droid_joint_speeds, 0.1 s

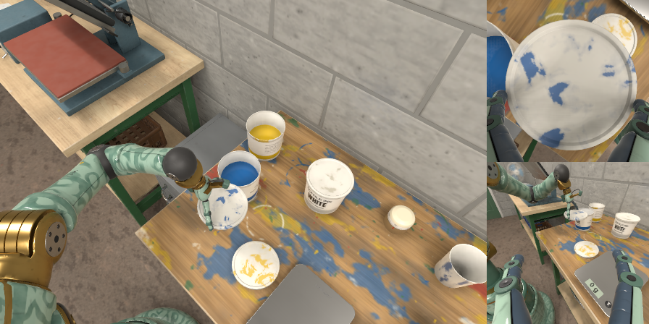R joints 46 36 -21 96 121 -87 31, 382 -82 1125, -19 95 -25, 97 22 7, 83, tips 0 -50 96, 0 49 97. L joints 2 61 15 127 65 -97 104, 333 315 1014, 36 -5 -93, -20 -98 -3, 83, tips 0 65 86, 0 -60 90. Torso joints 430. Camera 401 -22 1684, -1 56 -83, 100 -2 -2

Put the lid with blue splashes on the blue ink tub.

[0.00, 0.00, 0.00, 0.00, 0.00, 0.00, 0.00, 0.00, 0.000, 0.000, 0.000, 0.000, 0.000, 0.000, 0.30, 0.15, 0.00, -0.51, -0.07, -0.04, 0.18, 0.00, 0.000, 0.000, 0.000, 0.000, 0.000, 0.000, 0.000]
